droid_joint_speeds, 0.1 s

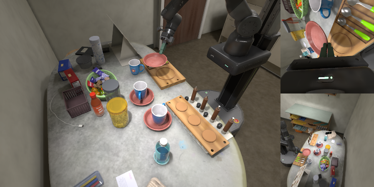R joints 39 46 95 65 44 -29, 503 -212 166, 58 34 -74, -65 -36 -67, 3. Torso joints 514. Base. Camera 987 581 748, -25 -64 -73, -91 41 -5

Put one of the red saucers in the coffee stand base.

[0.00, 0.02, -0.02, -0.01, 0.00, 0.02, 1.00, 0.000, -0.190, 0.077, 0.00]
